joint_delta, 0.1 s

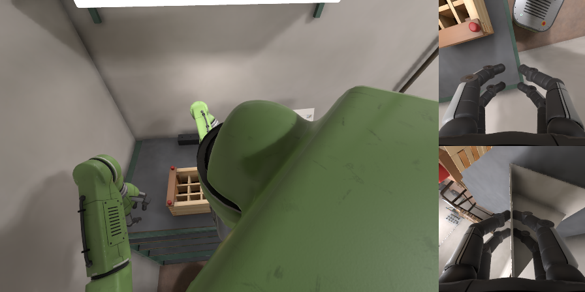R joints 50 19 48 20 80 148 106, 239 -616 136, -73 -6 -68, 52 -70 -49, 0, tips 18 -7 146, 18 6 146, -18 6 146, -18 -8 146. L joints -45 6 62 46 116 152 87, 421 -144 198, 0 0 -100, -27 96 0, 22, tips 18 19 146, 18 -19 147, -18 -19 146, -18 18 146. Torso joints 846. Base. Head -64 49. Camera 66 -72 810, 28 -58 -76, -90 -44 0

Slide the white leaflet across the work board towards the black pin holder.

R485537463490506508515500t500516491i500476486m500477486r500525486 L500502499499500500500499t500500500i500500500m500500500r500500500 B500500500 E500500
